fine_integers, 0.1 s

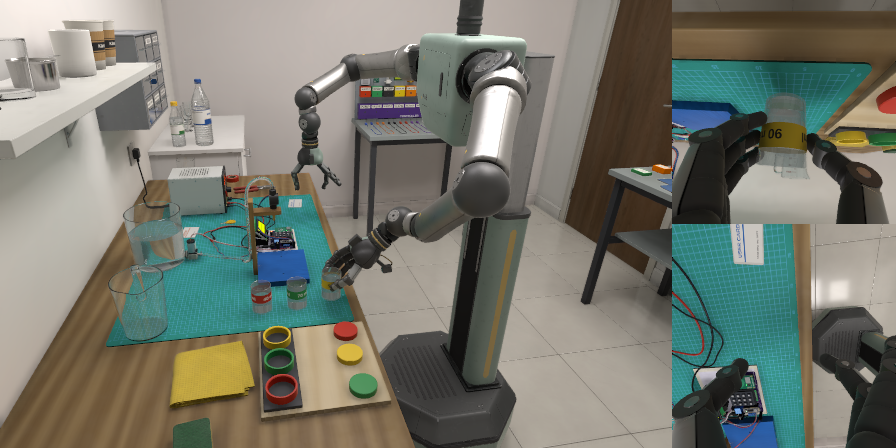R 441 -333 138, 0 0 -100, -100 1 0, 80, tips 0 -50 145, 23 102 129, 0 48 146, -23 102 130. L 442 213 75, 71 -6 -70, 8 100 -1, 46, tips 0 32 145, 23 -27 146, 0 -32 147, -23 -29 146. Base. Camera 613 1211 710, -15 -89 -42, -99 17 1
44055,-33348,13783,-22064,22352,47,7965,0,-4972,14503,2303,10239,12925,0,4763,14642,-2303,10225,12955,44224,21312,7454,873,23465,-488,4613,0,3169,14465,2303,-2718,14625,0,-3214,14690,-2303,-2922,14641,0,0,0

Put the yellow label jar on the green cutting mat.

44090,-33380,13758,-22063,22351,59,7993,0,-4982,14509,2303,10242,12922,0,4799,14641,-2303,10231,12977,44178,21458,5578,771,23480,-443,3126,0,2086,14225,2303,-2477,14567,0,-2412,14568,-2303,-2408,14553,2,9,0
